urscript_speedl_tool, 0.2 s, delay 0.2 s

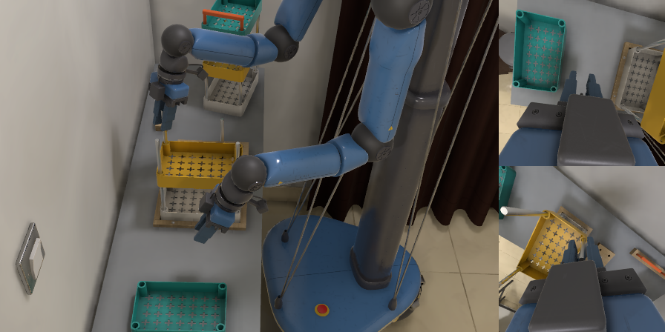R -189 1015 1191, -20 96 -19, -69 0 73, 22. L -77 1111 916, -46 89 0, 1 0 100, 22. Base. Camera 1264, 2 70 72, 100 -3 0

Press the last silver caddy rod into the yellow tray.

speedl(in_tool([0.012, 0.000, -0.042, 0.00, 0.00, 0.00]), a=5) # right
rq_move(175) # right
speedl(in_tool([0.000, 0.000, 0.000, 0.00, 0.00, 0.00]), a=5) # left
rq_move(195) # left
set_base([0.000, 0.000, 0.00])
